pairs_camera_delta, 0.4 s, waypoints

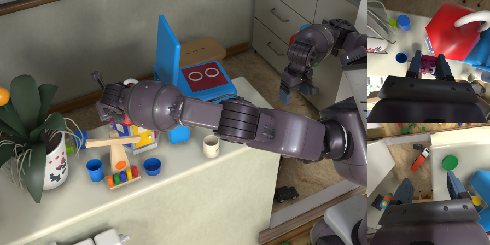R 381 -97 1590, 4 71 70, -85 39 -35, 75. L -215 -31 1407, -17 19 97, 92 -33 23, 33. Camera 2064, -4 -71 -70

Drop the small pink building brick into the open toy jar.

R: rotation rx=+0.1 ry=+0.0 rz=+0.0 | L: position x=+53 y=-3 z=-12 rotation rx=+12.7 ry=+16.8 rz=+17.4 grip=-10
